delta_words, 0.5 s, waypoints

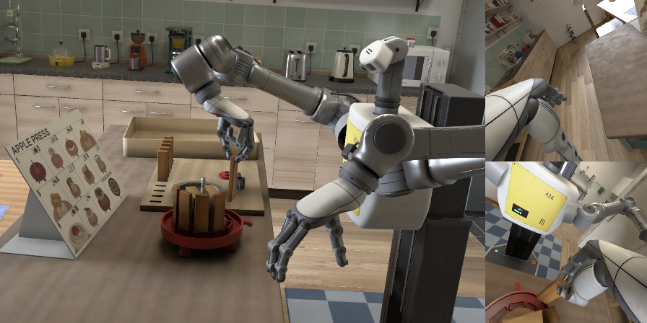R 3 377 1215, 2 100 0, 96 -2 -29, 6, tips 17 39 134, 25 60 136, 7 61 135, -11 46 61. L 130 414 771, 0 100 0, 92 0 38, 104, tips 9 10 133, 25 -112 135, 6 -113 135, -11 -113 131. Camera 625, 2 31 95, 100 -6 0

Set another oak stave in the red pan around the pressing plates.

R down 23 tipaway 0 close 6t500521492i498489495m499491496r500499501 L right 0 tipaway 0
